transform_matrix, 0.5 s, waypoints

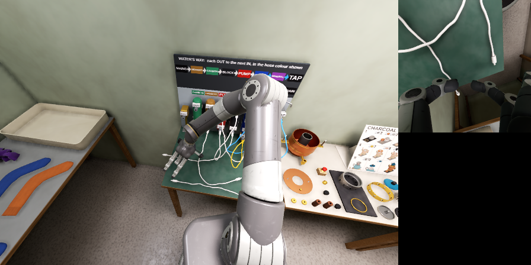R 559 171 871, 4 27 -96, -75 65 15, 24, tips 0 -24 158, 30 125 157, 0 23 160, -30 125 157. Base. Head -8 48. Camera 18 145 1712, 66 -9 -74, -14 -99 0
matrix: -0.666 -0.745 0.042 0.559 -0.711 0.650 0.269 0.171 -0.228 0.149 -0.962 0.871; gripper: 0.024; thumb: 0.000 -0.024 0.158; index: 0.030 0.125 0.157; middle: 0.000 0.023 0.160; ring: -0.030 0.125 0.157
base: 0.000 0.000 0.000
head: -0.141 0.838

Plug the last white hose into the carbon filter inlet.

matrix: -0.167 -0.983 -0.075 0.467 -0.968 0.149 0.203 0.237 -0.188 0.106 -0.976 0.839; gripper: 0.023; thumb: 0.000 -0.024 0.159; index: 0.030 0.124 0.157; middle: 0.000 0.022 0.160
